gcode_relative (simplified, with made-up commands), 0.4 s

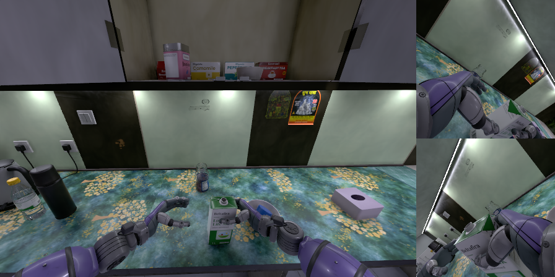R 519 -64 951, 0 99 -16, 100 0 2, 54, tips 15 12 125, 21 80 125, 4 80 125, -13 81 121. L 508 69 968, 13 -97 -21, -99 -14 0, 78, tips 15 0 124, 21 -93 125, 4 -93 125, -12 -94 122. Camera 151 -3 1411, 92 -2 -40, -3 -100 0

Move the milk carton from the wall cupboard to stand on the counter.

T1 G91 G1 X-0.2 Y-0.2 Z-0.5 A0.0 B0.0 C0.0 S56.4
T1 M100 (thumb) -4.7 -21.1 2.5
T1 M100 (index) 0.3 12.2 1.1
T1 M100 (middle) -0.6 6.8 1.1
T1 M100 (ring) -0.4 2.6 0.5
